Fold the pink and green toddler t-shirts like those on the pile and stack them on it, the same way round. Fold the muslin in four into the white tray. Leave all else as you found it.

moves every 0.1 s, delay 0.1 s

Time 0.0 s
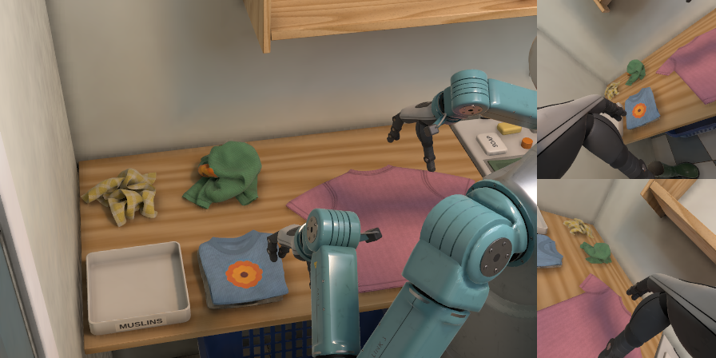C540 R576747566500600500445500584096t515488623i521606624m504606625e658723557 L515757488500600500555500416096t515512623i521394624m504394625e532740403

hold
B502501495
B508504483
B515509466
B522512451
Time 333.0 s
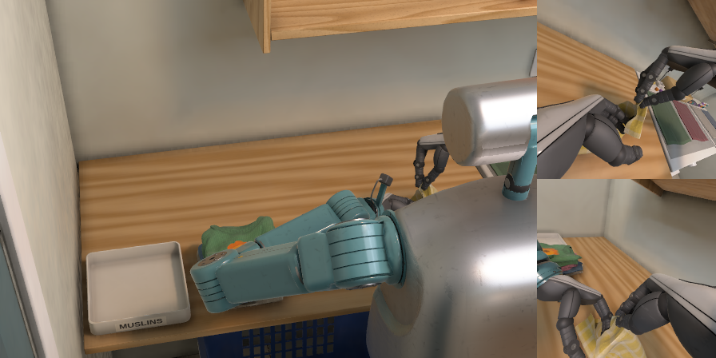C540 R583765563474592472440507580000t514539624i521547625m505548626e678746550 L584777551595531497511458410034t515478625i521428625m504429625e482761488

hold
hold
hold
hold
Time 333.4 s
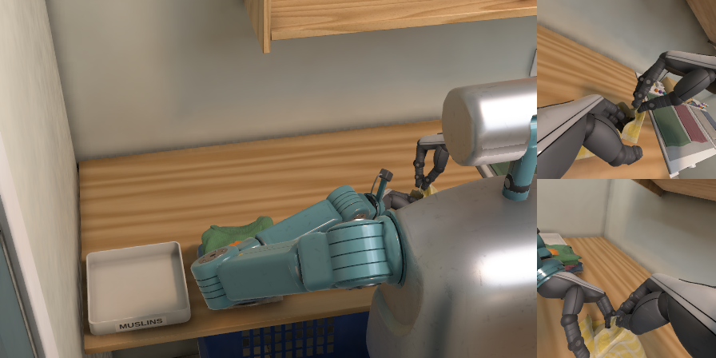C540 R583765563474592472440507580000t514539624i521547625m505548626e678746550 L584776552595531497511458410034t515478625i521428625m504429625e482760490

hold
hold
hold
hold
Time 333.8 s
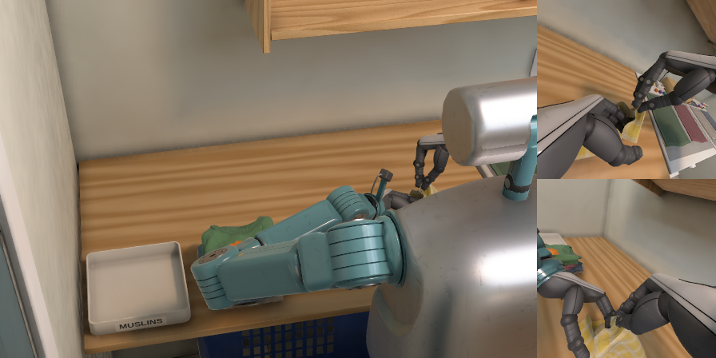C540 R583765563474592472440507580000t514539624i521547625m505548626e678746550 L584776552595531497511458410034t515478625i521428625m504429625e482760489

hold
hold
hold
hold
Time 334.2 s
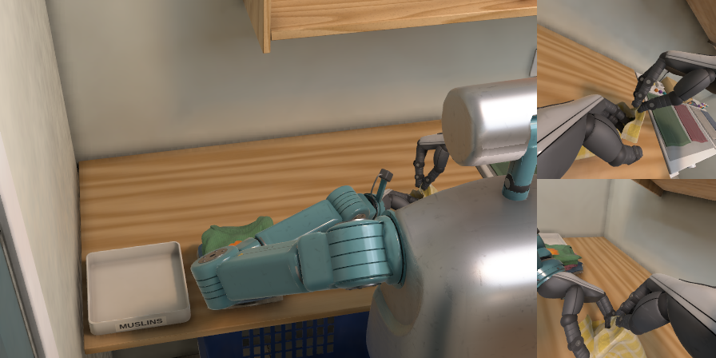C540 R583765563474592472440507580000t514539624i521547625m505548626e678746550 L584776552595531497511458410034t515478625i521428625m504429625e482760489

hold
hold
hold
hold
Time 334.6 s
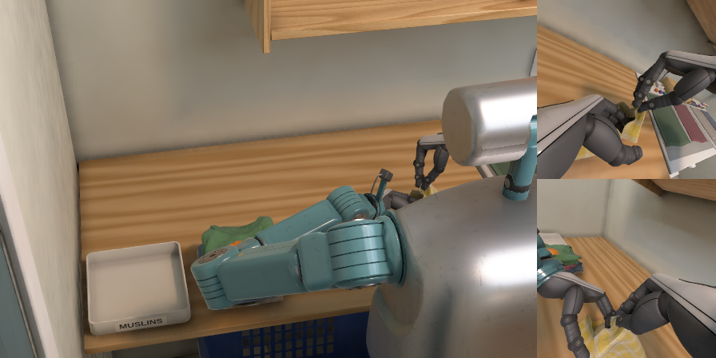C540 R583765563474592472440507580000t514539624i521547625m505548626e678746550 L584776552595531497511458410034t515478625i521428625m504429625e482760489

L500500501t500497500i500501500m500502500
L500499502t500494500i500504500m500505500
L500498502
L499498502t500495500i500504500m500505500
L499499502t500495500i500504500m500505500
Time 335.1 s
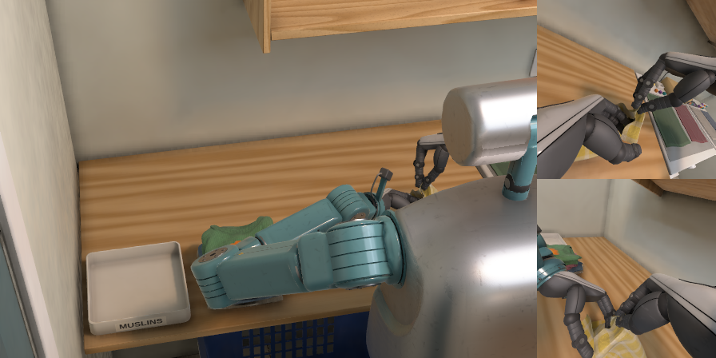C540 R583765563474592472440507580000t514539624i521547625m505548626e678746550 L584776552595531497511458410026t515473625i521431625m504433625e482760490

L499499502t500495500i500504500m500505500
L499499502t500495500i500504500m500505500
L499498502t500495500i500504500m500505500
L500498502t500495500i500504500m500505500
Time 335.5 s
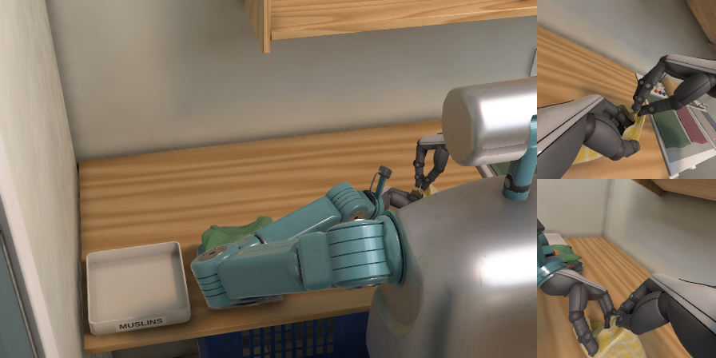C540 R583765563474592472440507580000t514539624i521547625m505548626e678746550 L584775553595531497511458410015t515467625i521436625m504439625e482760490

L500499502t500495500i500504500m500505500
Lt500495500i500504500m500505500
Lt500495500i500504500m500505500
L500499500t500494500i500504500m500505500
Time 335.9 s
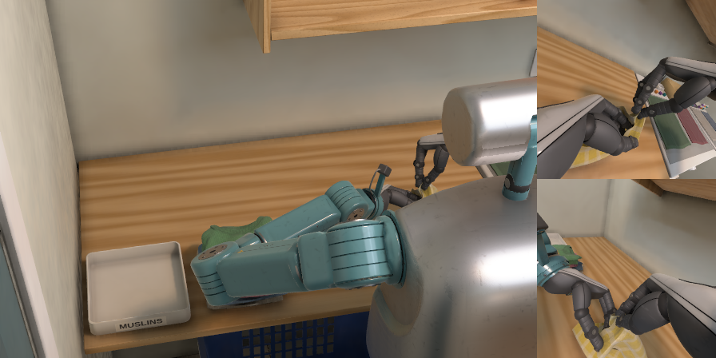C540 R583765563474592472440507580000t514539624i521547625m505548626e678746550 L584775554595531497511458410003t515461625i521441625m504445625e482759491

Lt500494500i500505500m500505500
Lt500495499i500505500m500506499
Lt500495499i500506500m500505499
Li500507499
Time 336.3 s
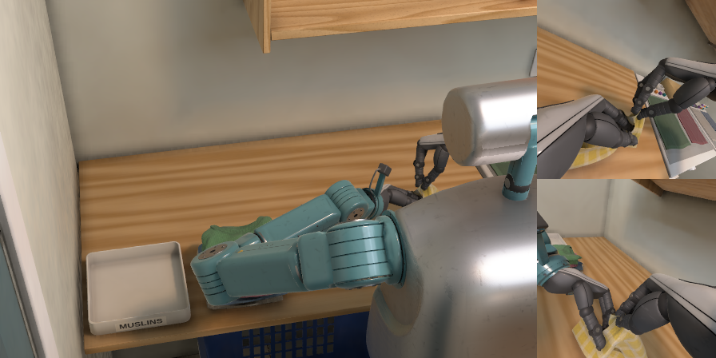C540 R583765563474592472440507580000t514539624i521547625m505548626e678746550 L584775554595531497511458410000t516458626i522444626m504449626e482759491

Lt500498499i499509498
L500501500t501483494i498514495m501507497
Lt502470487i497521491m501511494
Lt504459480i497526487m501513492
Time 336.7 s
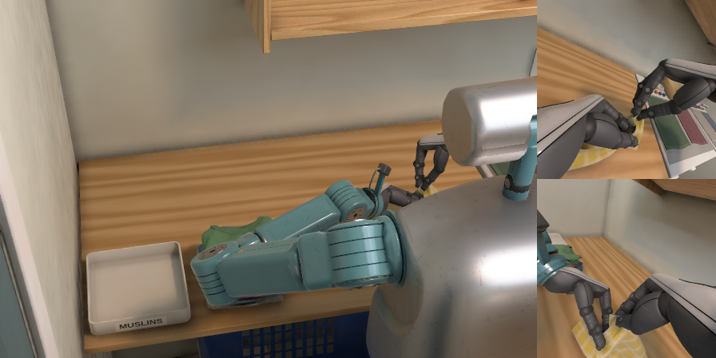C540 R583765563474592472440507580000t514539625i521547625m505548626e678746550 L584775554595531497511458410000t515460626i522448626m504452626e482759491

Lm502511493
Lt504461481
hold
hold
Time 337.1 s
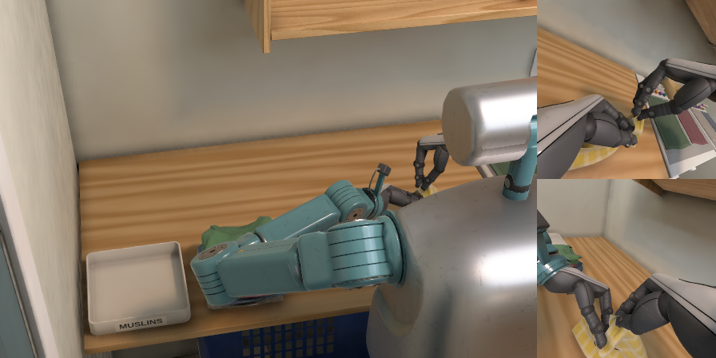C540 R583765563474592472440507580000t514539624i521547625m505548626e678746550 L584775554595531497511458410000t516457625i522445627m504456624e482759491

Lm501508495
hold
hold
hold
hold
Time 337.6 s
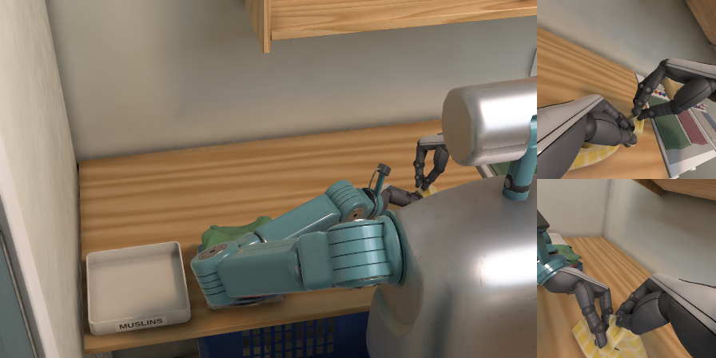C540 R583765563474592472440507580000t514539625i521547625m505548626e678746550 L584775554595531497511458410000t516456625i522445627m505456624e482759491

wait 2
Rt505533483i497480489
R501499501t504521490i499491495m499498496
R501498501t502498498i500511501m499514499
Rt501483500i501523501m499521501
R500498501t502481501i499521501m500516500
R500499500i498517500m500513500
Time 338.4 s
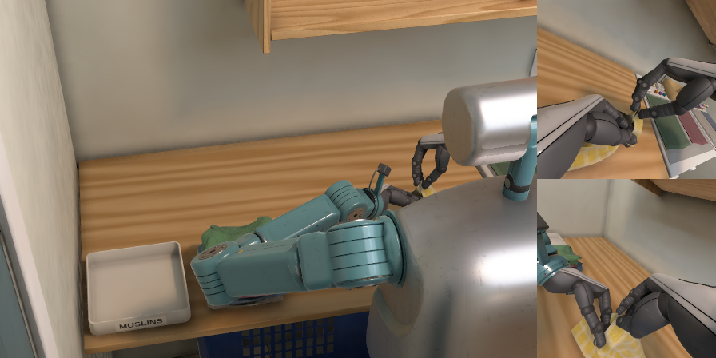C540 R583765563473592472440507580009t515535623i522557625m504561625e679746550 L584775554595531497511458410000t516457625i522445627m505456624e482759491

R500499501t500494500i499507500m500506500
R501499501t500499500
R502497501
R503496501501500501500i500499500
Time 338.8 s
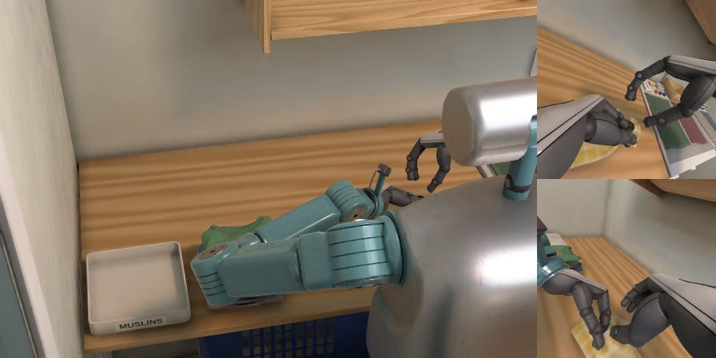C540 R583764563474592472440507580037t515521624i521573626m504572625e679746550 L584775554595531497511458410000t516457625i522445627m505456624e482759491

R505493502501501502500
R508490504501502503500
R511487505501503504500 L499498500501501501500
R512488505501503505500 L497496500502501502500
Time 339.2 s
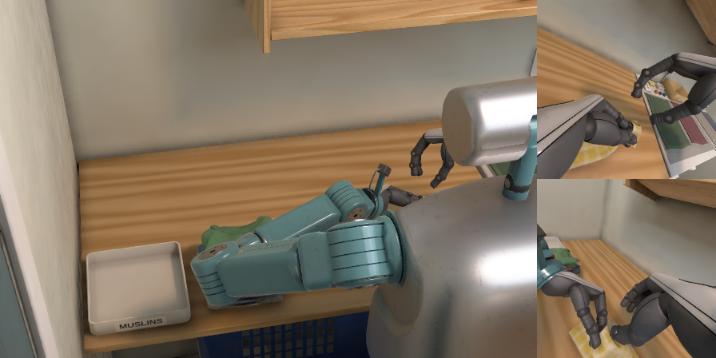C540 R585761565471592474441504581036t515521624i521572625m504572625e681745550 L584775554595531497511458410000t516457625i522445627m505456624e482759491

R513493507501504505500 L493494499503502503500
R513498507500504505500 L490491499505503505500
R514501507500504506500 L487486500507504507500
R515502507499504506500 L485483501508504509500
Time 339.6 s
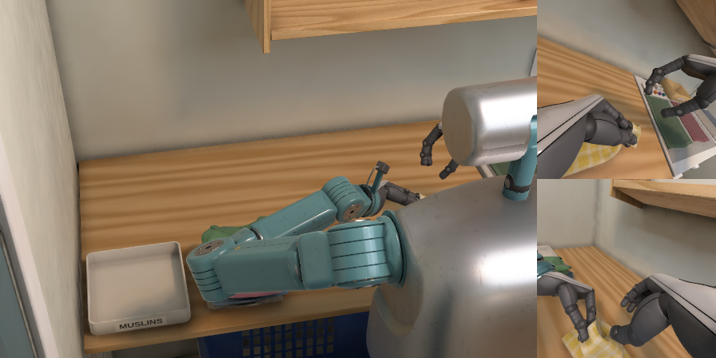C540 R590758567463590477446499584036t515521624i521572625m504572625e688745547 L581772554593536496510463408000t516457625i522445627m505456624e480756491

R515503508499504506500 L485481501509505509500e487476503
R514503508499504506500 L485481501509505509500
R514504508499504506500 L486480502508505510500
R515504507499505506500 L487479502508504510500
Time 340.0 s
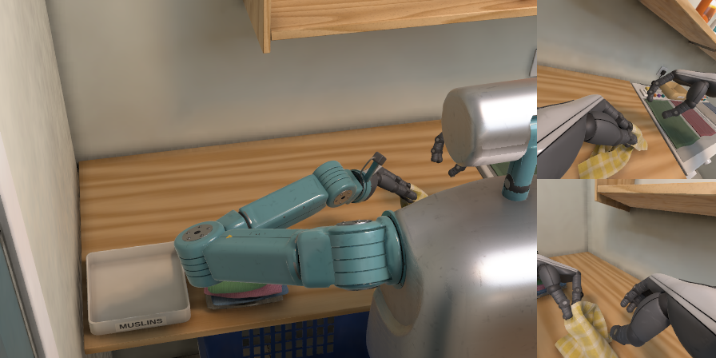C540 R596759571453586478451496587036t515521624i521572625m504572625e696746541 L574765554587548495508476403000t516457625i522445627m505456624e474747492

R515506507499505506500 L488478503509503510500
R514506507499504506500 L488477504509502510500
R513506508499504506500 L489477505509502511500
R513506508499504506500 L489476505509502511500
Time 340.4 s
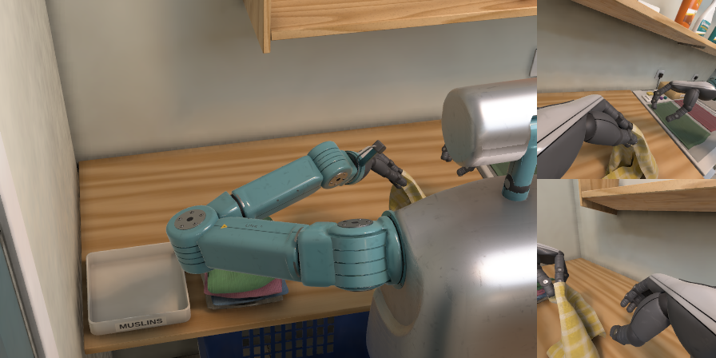C540 R602761574445581480457493590036t515521624i521572625m504572625e703747534 L569756555579562498506489401000t516457625i522445627m505456624e472739493

R512507506499504506500 L490476505508502511500
R512508505499504506500 L490475506508502511500
R511510506498503506500 L491475506509503510500
R511512506498503506500 L492475506509503510500
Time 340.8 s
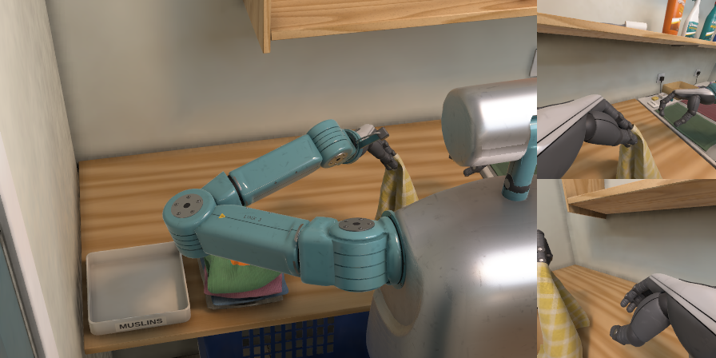C540 R607763577436575482464491593036t515521624i521572625m504572625e709747528 L564746558567574505504503400000t516457625i522445627m505456624e471732495

R510514506498503506500 L492475506509501511500
R510515505498503506500 L493475507509500511500e501481507
R509515504498503506500 L493475506509499510500
R507513503498502505500 L493475506509499510500
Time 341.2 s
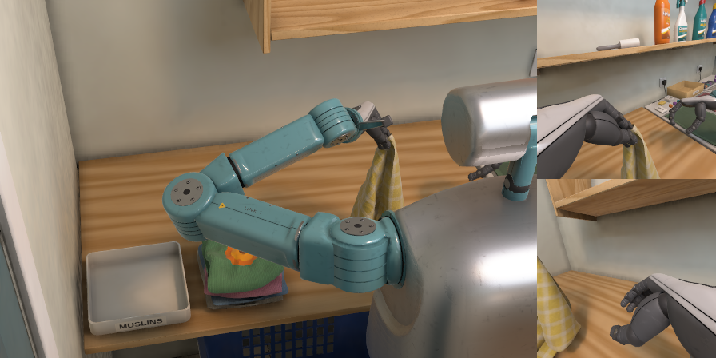C540 R611769579429568483468491594036t515521624i521572625m504572625e712747523 L560736561555582514500516401000t516457625i522445627m505456624e471724498

R504509502 L494475506510499510500
R502505502499501502500 L494474507510499510500
R501503501 L494474507509498510500
L495475507509498510500
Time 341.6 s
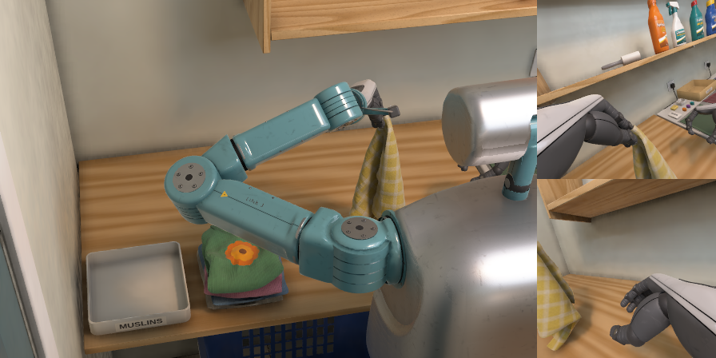C540 R613773581425564483471491595036t515521624i521572625m504572625e713748521 L556725564542587526498530405000t516457625i522445627m505456624e472718501

L497478506508499508500
L497483505506499506500
L498488503504499505500
L499493502503500503500
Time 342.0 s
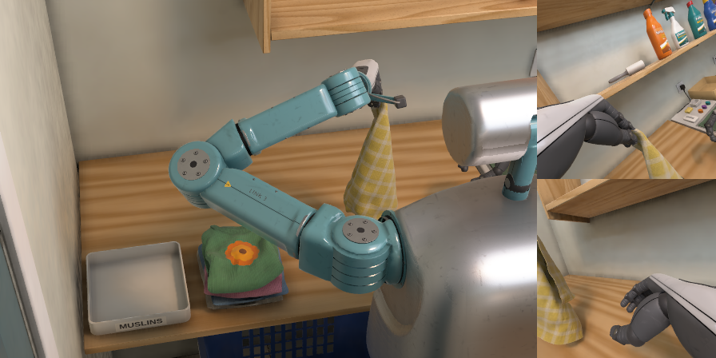C540 R613773581425564483471491595036t515521624i521572625m504572625e713748520 L554716567531588537496540408000t516457625i522445627m505456624e474712504

L500496501
hold
L500500500
hold
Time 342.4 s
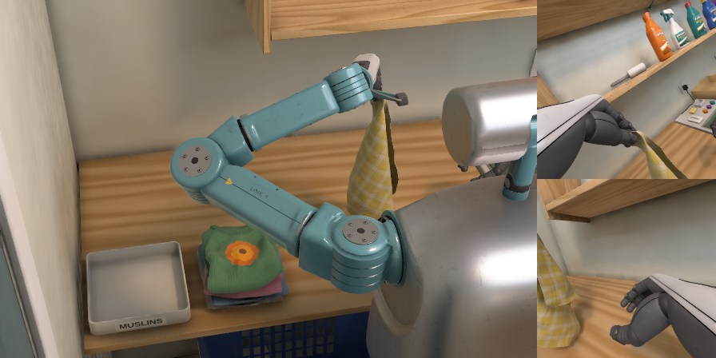C540 R613773581425564483471491595036t515521624i521572625m504572625e713748520 L554714568528588539495542409000t516457625i522445627m505456624e475711504

hold
hold
hold
L499500501
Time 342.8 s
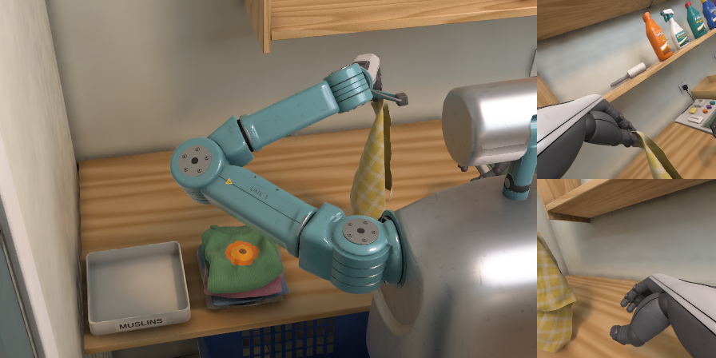C540 R613773581425564483471491595036t515521624i521572625m504572625e713748520 L554714568528588539495542409000t516457625i522445627m505456624e475711504

hold
hold
hold
hold
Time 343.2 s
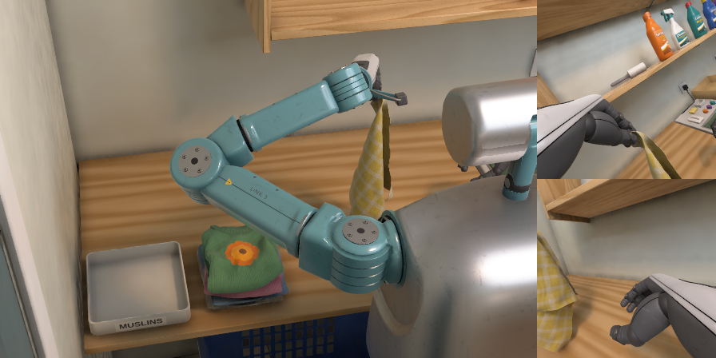C540 R613773581425564483471491595036t515521624i521572625m504572625e713748520 L554714568528588539495542409000t516457625i522445627m505456624e475711504

hold
hold
hold
hold
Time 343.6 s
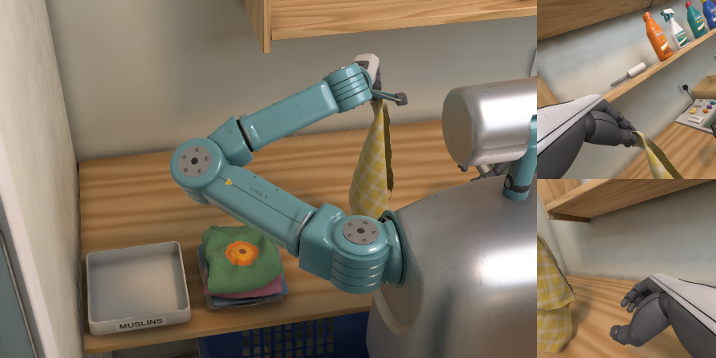C540 R613773581425564483471491595036t515521624i521572625m504572625e713748520 L554714568528588539495542409000t516457625i522445627m505456624e475711504

hold
hold
hold
hold
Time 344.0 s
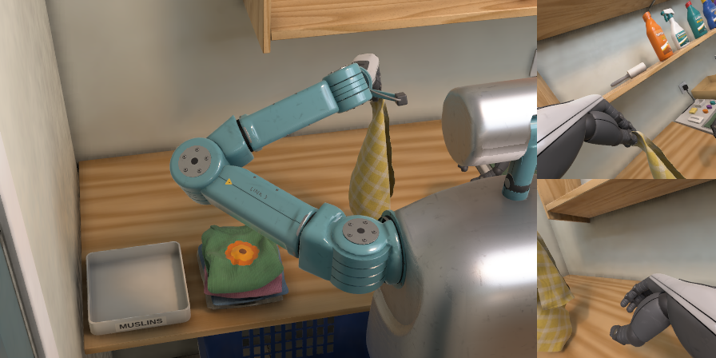C540 R613773581425564483471491595036t515521624i521572625m504572625e713748520 L554714568528588539495542409000t516457625i522445627m505456624e475711504

hold
hold
L500501501500498500500
R499500501 L499501502501496499500
R498501503500501501500 L499502504501493499500
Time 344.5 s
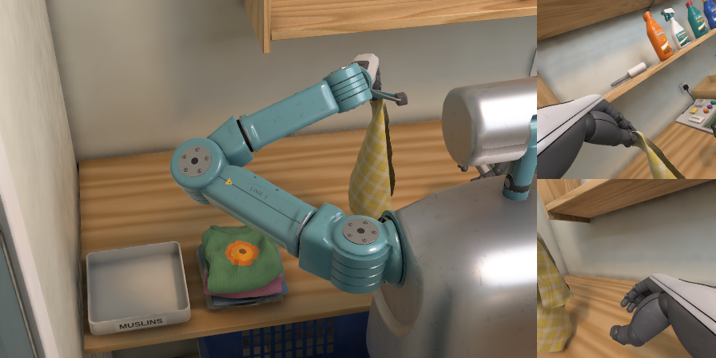C540 R613773581425564483471491595036t515521624i521572625m504572625e713748520 L553714568528588539496542409000t516457625i522445627m505456624e475711504

R496502504499502502500 L498503506501490498500
R496502505499502503500 L498504508502488497500
R496502505499502503500 L497504508502487497500e507498509
R496503505499503503500e497504502 L497504508501487497500
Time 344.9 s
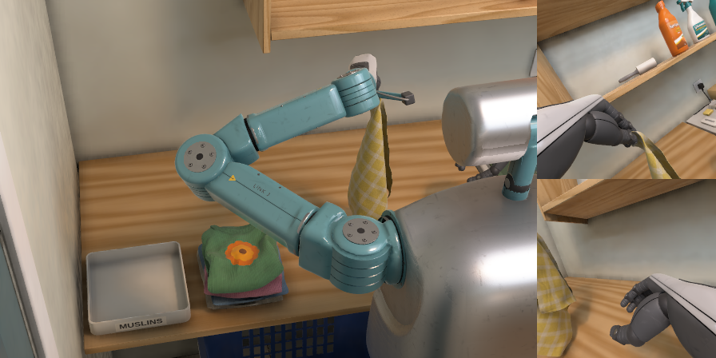C540 R612773582423562484473491596036t515521624i521572625m504572625e712750521 L552715571525586545510544411000t516457625i522445627m505456624e477712507

R495503505499503503500 L497504509501486497500
R495502506499502503500 L497504509502486497500
R495502505499502503500 L497504508502486497500
R496502505499503503500 L497504508502487497500
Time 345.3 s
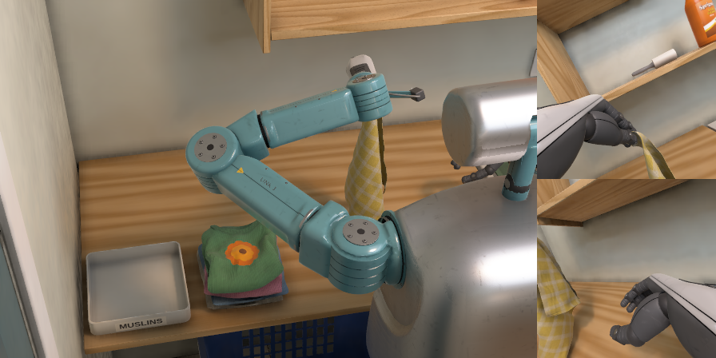C540 R609774584420558486477492597036t515521624i521572625m504572625e710752522 L551717575519584551529545416000t516456625i522445627m505456624e481711512

R496502505499503503500 L497504509502487497500
R495502505499502503500 L497504509501486497500
R495503506499502503500 L497504509501486497500
R496503506499502503500 L497504509502486497500
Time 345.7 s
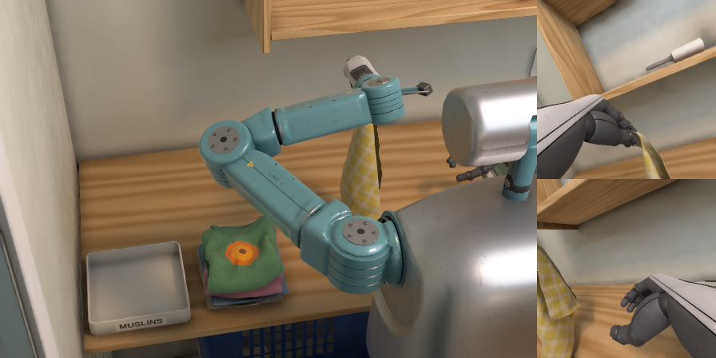C540 R607775587417554488481493598036t515521624i521572625m504572625e708755522 L549719578513582556548545424000t516456625i522446627m505456624e486712517

R496502505499502503500 L497504509502486497500
R496502505499503503500 L497504509502487497500e515497510
R495502505499503503500 L498505508501487497500e512491508
R495502505499502502500 L497503508501487497500e511489507
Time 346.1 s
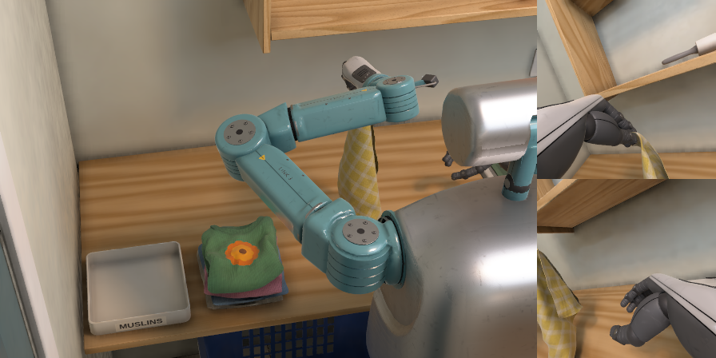C540 R605776589414550490485493599036t515521624i521572625m504572625e705758522 L548720583504580560564544437000t516456625i522446627m505456624e493712522

R496502504499502502500 L497502508502489498500e511490506
R497502503 L499502506501492498500e508491504
R498501502499501501500 L499502503500495499500e506491502
L500501501500497500500
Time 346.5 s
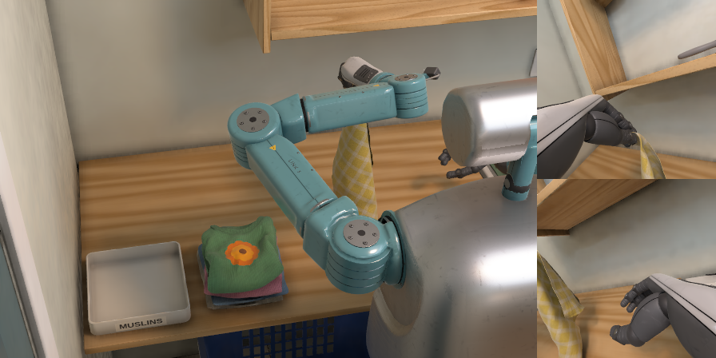C540 R603777591412547492487494599036t515521624i521572625m504572625e703760523 L546722586498579562575543449000t515456625i522446627m505456624e497708525

hold
L500500500
hold
hold
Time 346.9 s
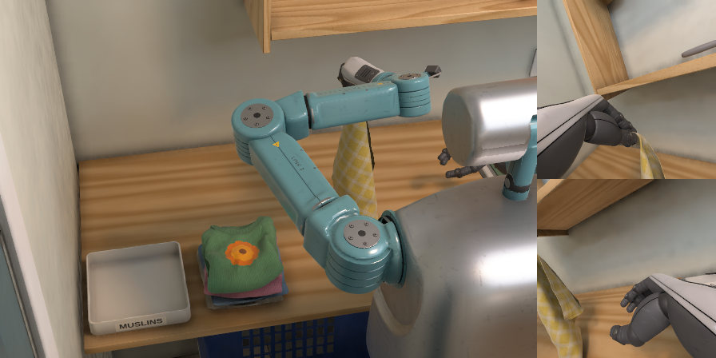C540 R603777591412547492488495599036t515521624i521572625m504572625e703761523 L546722586496579562576543451000t516456625i522446627m505456624e498706525

hold
hold
hold
hold
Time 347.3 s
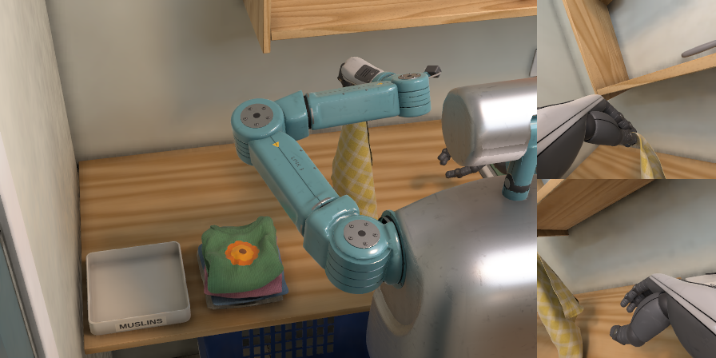C540 R603777591412547492488495599036t515521624i521572625m504572625e703761523 L546722586496579562576543451000t516456625i522446627m505456624e498706525

R497499497500502500500t500505500i500495500m500495500
R492498494500504500500t500508499i500495499m500497499
R485496490500507500500t500501500i500498500m500498500
R480494487500510500500t500503500i500497500m500498500
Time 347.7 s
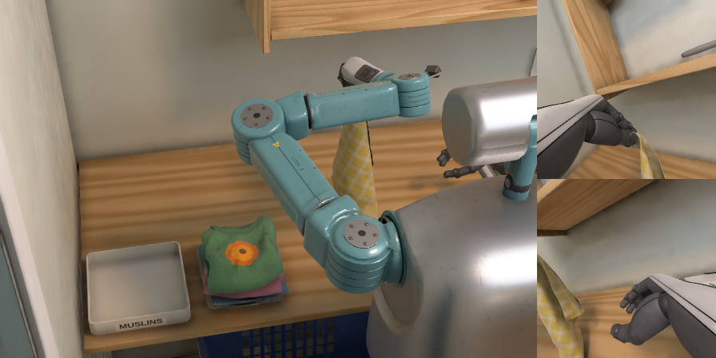C540 R602776590412547494491495599029t515525624i521568625m504569625e701763521 L546722586496579562576543451000t516456625i522446627m505456624e498706525

R478493486500512500500t501512497i499491498m500495499
R477493487499513500500t500502500i500498500m500499500
R476494489499513500500t500497501i500503501
R476495490500514500500m500501501
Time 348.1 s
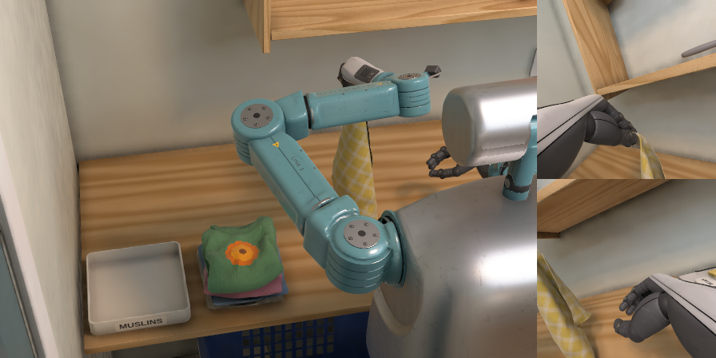C540 R593774585412547508507496600017t516533623i521562624m504566625e688778514 L546722586496579562576543451000t516456625i522446627m505456624e498706525

R476496491500514500500e454522486
R477498492500513500500i500501500e456516487
R477499495500513500500e460511491
R477500496499513500500e464506496
